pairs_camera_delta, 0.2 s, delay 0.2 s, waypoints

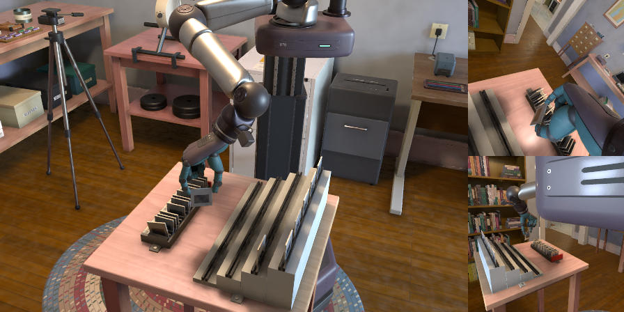R -76 75 1015, -1 86 51, -99 7 -13, 29, tips 15 16 124, 15 76 125, 6 44 65, -10 41 59, -22 41 53. Base. Camera 720, 2 -86 -51

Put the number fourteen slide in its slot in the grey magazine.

position x=-68 y=+8 z=+47 rotation rx=-0.1 ry=+22.6 rz=+14.1 grip=-15 thumb thumb_x=+0 thumb_y=+7 thumb_z=-1 index index_x=+2 index_y=-8 index_z=-1 middle middle_x=+0 middle_y=+0 middle_z=+0 ring ring_x=-1 ring_y=+1 ring_z=-1 little little_x=+0 little_y=+1 little_z=-1 | base forward=-1 left=+0 turn_left=+0.0
